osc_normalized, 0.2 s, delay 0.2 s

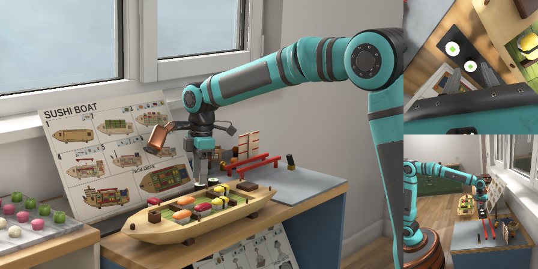R 780 40 56, 0 0 -100, -93 37 0, 48. Camera -448 1062 596, 74 -62 -25, -64 -77 2

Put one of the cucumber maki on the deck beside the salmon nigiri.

[0.000, 0.000, -0.068, 0.000, 0.000, 0.000, 0.13]
